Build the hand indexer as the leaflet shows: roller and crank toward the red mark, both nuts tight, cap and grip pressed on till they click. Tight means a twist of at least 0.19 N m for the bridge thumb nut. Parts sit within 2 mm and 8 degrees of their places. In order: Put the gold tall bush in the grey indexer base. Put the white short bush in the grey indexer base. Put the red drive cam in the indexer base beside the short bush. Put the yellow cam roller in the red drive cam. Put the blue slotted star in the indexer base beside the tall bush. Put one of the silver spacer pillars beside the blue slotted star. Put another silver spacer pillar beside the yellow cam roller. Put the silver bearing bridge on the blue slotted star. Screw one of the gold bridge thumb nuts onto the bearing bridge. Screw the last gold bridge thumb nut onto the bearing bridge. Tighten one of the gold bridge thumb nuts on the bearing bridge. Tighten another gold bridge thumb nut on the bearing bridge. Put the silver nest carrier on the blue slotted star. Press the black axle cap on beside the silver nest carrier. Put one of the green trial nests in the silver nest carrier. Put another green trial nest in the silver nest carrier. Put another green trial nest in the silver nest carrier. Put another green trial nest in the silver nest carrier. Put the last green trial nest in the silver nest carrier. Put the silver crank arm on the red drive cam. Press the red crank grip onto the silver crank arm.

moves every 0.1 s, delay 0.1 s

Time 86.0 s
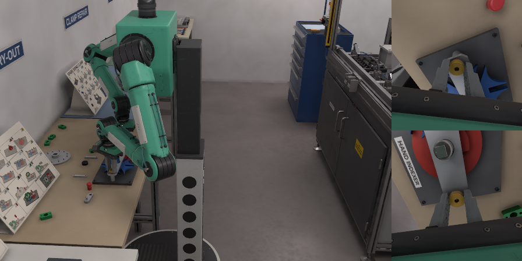C525 R409732714500600499400500507024e366639787 L405732651501600500419500558024e465683580

R501499500500504500500 L501499500500504500500
R501499500500522500500 L501499500500523500500
R501499500500543500500 L501499500500544500500
R501499501500552500500 L500499501501553500500e455492470
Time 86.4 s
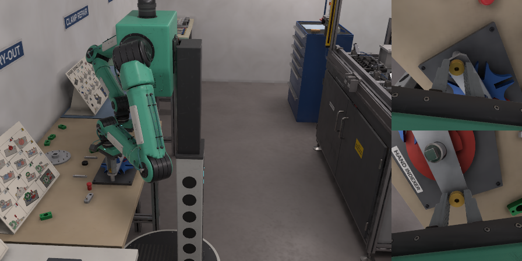C525 R409732714500600499408500539024e372643792 L405732651500600500443500582024e458682574

R501499501500554500500 L500499501501555500500
R502499501500554500500 L500499501501555500500
R502499501500554500500 L500499501501556500500
R502499501500554500500 L500499501501555500500
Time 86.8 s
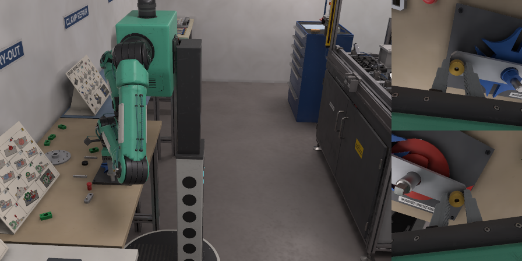C525 R409732714500600499456501590024e383651800 L405732651501600500511500599024e444679566

R502499502500554500500 L500499501501555500500e458487487
R502499502500554500500 L500499501501555500500
R503499502500554500500 L500499501501555500500
R503499502500554500500 L500499501500555500500
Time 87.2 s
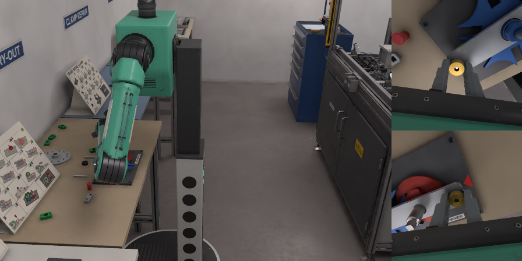C525 R409732714499600499536501593024e398660805 L405732651500600500581499558024e426674560

R503500502500554499500 L500499502500555500500
R503500502500553499500 L500499502501555500500
R503500502501553500500 L500499502501555500500
R503500502501554500500 L500498502500555500500
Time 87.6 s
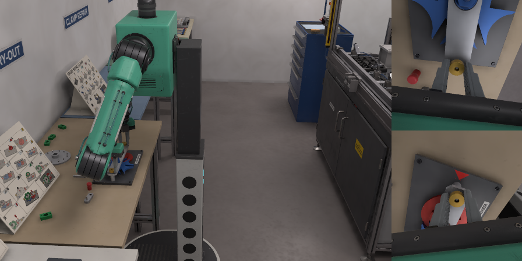C525 R409732714500600499593501537024e413667807 L405732651500600501598500478024e412669558

R503500502500554499500e537515497 L500498502500555500500e465485503
R503500502500554499500 L500498503500556500500
R503500502501553500500 L500498503500555500500
R503500502501553499500 L500498503500555500500
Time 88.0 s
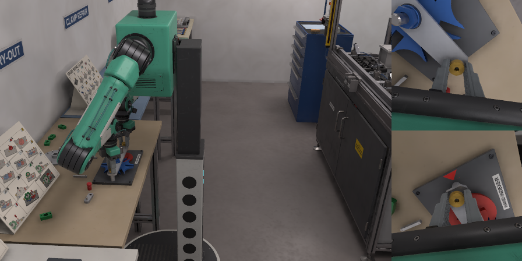C525 R409732713500600499591500457024e428673806 L405732651500600500550500413024e398662559

R503500503501554499500 L500498503501555500500
R503500503501554500500e527508492 L500498503501555500500
R503500503501550500511e513503496 L500498503501552500511
R503500503501531499500 L500498503500533500500
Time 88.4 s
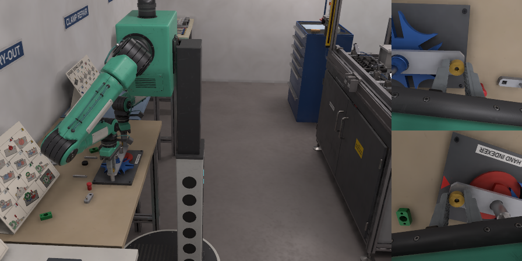C525 R409732713499600498523499403024e443678802 L405732651501600500461500408024e382654564

R503500503501511499500e499500500
hold
R501499499500496500500 L501499501501496500500
R500499498500476500500 L501500500501477500500
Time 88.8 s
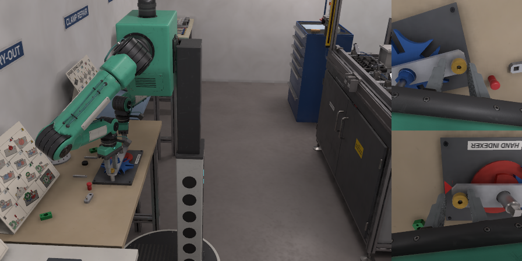C525 R410732714500600499515499401035e442678802 L405732652501600500454500411035e380653565

R500499499499456500500 L501500500500457500500
R500499500499447500500 L501500499499448500500
R501499500499445500500 L501499500499446501500
R501499500500446500500 L501499499500446501500
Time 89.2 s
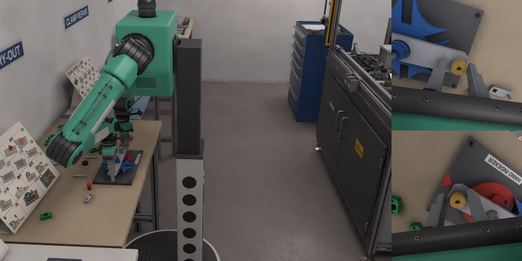C525 R409732714500600499571499429035e432675805 L405732652501600500514500401035e389658562

R500499500500446500500 L501500499500445500500
R500499499499446500500 L501500500500446500500
R500500499499445500500 L501500500499446501500
R501499500500446499500 L501499500499447501500e526513499
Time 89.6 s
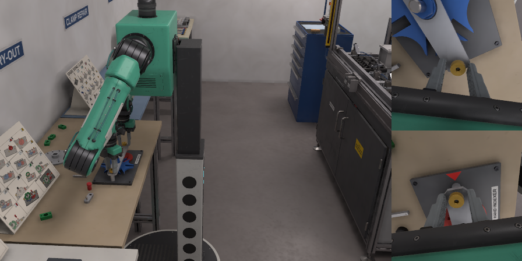C525 R409732714499600499600501505035e417669807 L405732652501600501583500444035e403664559

R501499500500446499500 L501499500500446500500
R501499499500446500500 L501500500500446500500
R501499499500446500500 L501500499499446501500
R501499499500446500500e464480492 L501499499499446501500
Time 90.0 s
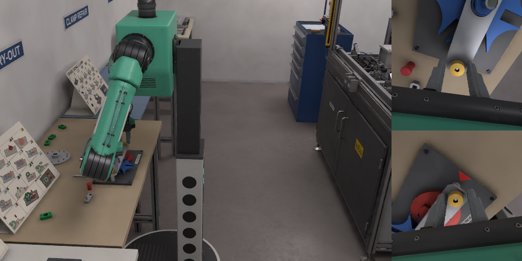C525 R409732714499600499564501577035e403663806 L405732652501600501597499522035e416670559

R500499499500446500500 L501499500500447501500
R500499500500445500500 L501500500500446500500
R501499500500445499500 L501500500500446500500
R501499499500446499500 L501500500499447501500e535512513
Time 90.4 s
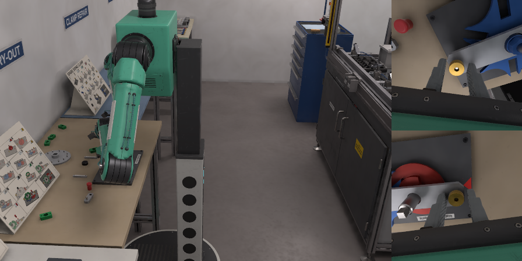C525 R410732714500600499476501597035e384651800 L405732651501600501541499591035e435677563

R500499499500446500500 L501500500499447501500
R500499499500447500500 L501499500500446501500
R501499500500447500500e484488488 L502499500500446501500
R501500500500446500500e490493492 L502499500499446501500e540509526
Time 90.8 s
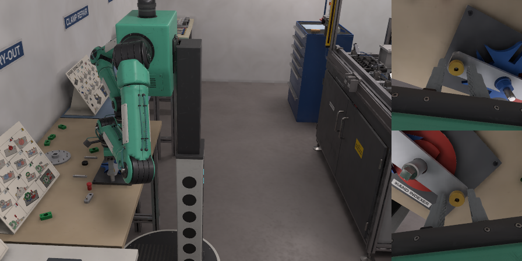C525 R409732714500600499418501557035e373644793 L405732651501600501470499595035e448680568

R502500500500449500500 L502499501499451500500
R500499500500469501500 L501500500499470500500
R500499500501489500500 L500500499500489501500
hold
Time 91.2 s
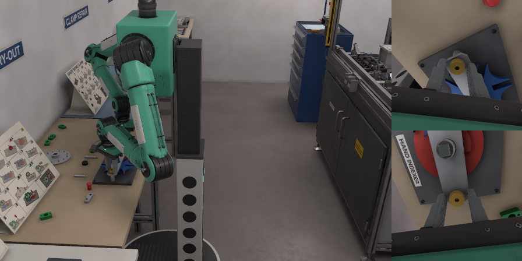C525 R409732714500600499400500502035e367639788 L405732651501600500423501563035e463683579

hold
L501500501
R501499500499500501465 L501500502500500500465
hold
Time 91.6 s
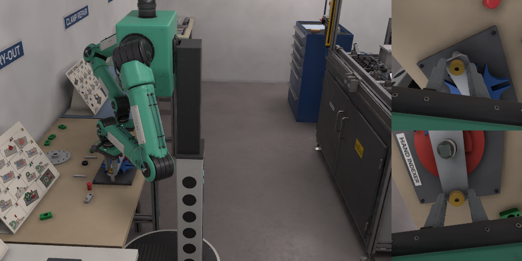C525 R409732714500600499400500501035e366639787 L405732651500600501422500563033e464683579

R501500500500500500500
hold
R501500500500504500500 L501500500500504500500
R501500501500523500500 L500500501500524500500
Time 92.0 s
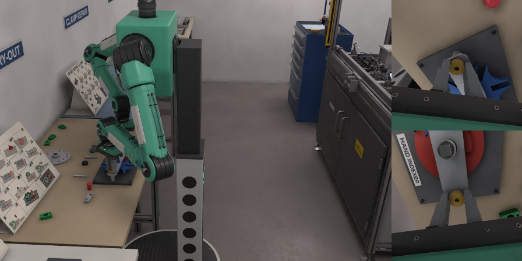C525 R409732714500600499400500502023e366639787 L405732652501600500423500564022e464683579

R501500501500543499500 L500499501500544500500e462494474
R501500501500552499500 L500499501500553500500
R502500501500554499500 L500499501500555500500
R502500502500554500500e538525522 L500499501501555500500
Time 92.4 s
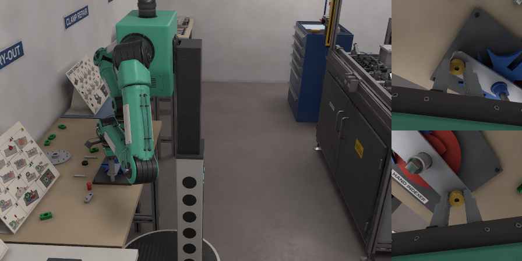C525 R409732714500600499428500569023e380649798 L405732651500600500487500599022e446680568

R502500502500554500500 L500499502501556500500
R502500502500554500500 L500499502500556500500
R501500501500554500500 L500499502501555500500
R501500502500554500500 L500499502501555500500e460488491
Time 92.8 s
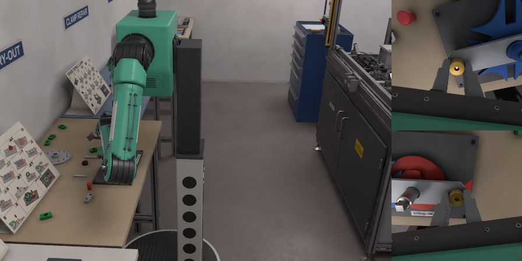C525 R409732714500600499502501600022e396658804 L405732651500600500565500576022e430675561

R502501502500553500500 L500499503500555500500
R502501502500553500500 L500499503500555500500
R502501503500554500500 L500499503501556500500
R502501503500554500500 L500499503501555500500
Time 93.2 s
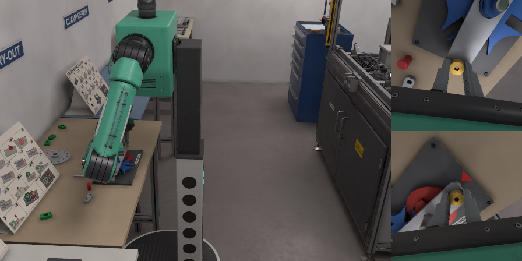C525 R409732713500600499567501574022e406664806 L405732651500600500599500514022e418671559

R502501503501554500500 L500499503501555499500
R503501503501554500500 L500499504501556499500
R503501503501554500500 L500499504501556500500e465484504
R503501504501554500500 L500498504501556500500
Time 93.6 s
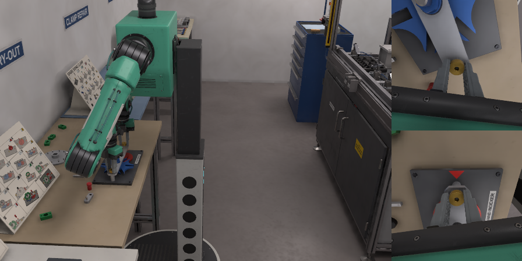C525 R409732713500600499600500491022e424672806 L405732651501600500569500428022e400664559

R503501504500553500500 L500498504501555500500
R504501504501554499500 L501498504501556500500
R504501504501554499500 L501498504501556500500
R504501504501553499500e529509491 L501498504501555500500
